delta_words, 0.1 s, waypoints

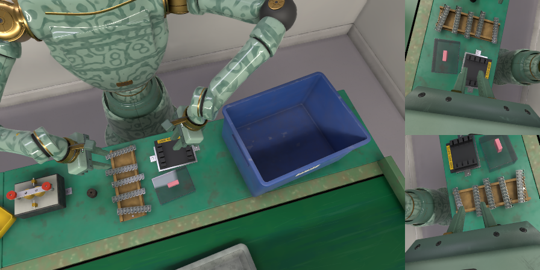R -291 827 307, 47 87 14, 28 1 -96, 35. L -70 791 353, -42 90 -12, -27 -1 96, 24. Base. Camera 930, 1 90 43, 100 -2 0

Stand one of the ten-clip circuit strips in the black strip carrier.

R right 1 down 52 away 41 ccw 4 L right 0 tipaway 0 B500501500
